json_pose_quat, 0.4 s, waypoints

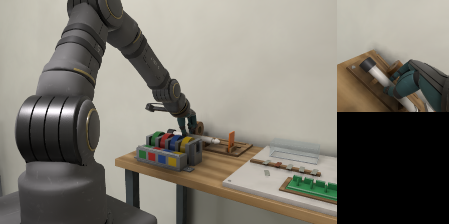R 603 144 26, 21 1 -98, 97 7 21, 7, tips 13 24 105, 13 51 106, 5 37 60. Base. Camera -190 -418 301, 76 62 -20, 63 -77 0
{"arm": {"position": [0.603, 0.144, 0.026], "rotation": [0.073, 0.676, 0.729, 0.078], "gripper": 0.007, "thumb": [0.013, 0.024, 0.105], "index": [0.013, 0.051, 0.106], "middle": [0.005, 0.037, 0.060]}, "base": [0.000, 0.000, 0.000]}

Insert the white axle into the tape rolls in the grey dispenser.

{"arm": {"position": [0.601, 0.146, 0.037], "rotation": [0.070, 0.677, 0.729, 0.076], "gripper": 0.000, "thumb": [0.014, 0.038, 0.100], "index": [0.015, 0.038, 0.101], "middle": [0.005, 0.037, 0.056]}}
